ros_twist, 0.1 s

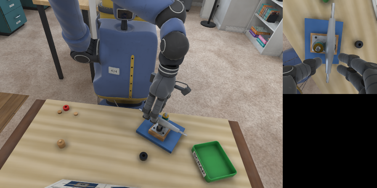R 578 154 130, 8 -6 -99, 84 -54 10, 35, tips 0 -30 176, 15 28 178, -15 28 178. Camera 1000 58 625, -72 6 -69, 0 100 8

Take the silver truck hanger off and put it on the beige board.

twist: {linear: {x: 0.003, y: 0.003, z: -0.048}, angular: {x: 0.00, y: 0.00, z: 0.00}}
gripper: {position: 0.030}
thumb: {thumb_x: 0.000, thumb_y: 0.041, thumb_z: -0.010}
index: {index_x: 0.000, index_y: -0.031, index_z: 0.000}
middle: {middle_x: 0.000, middle_y: -0.039, middle_z: -0.011}
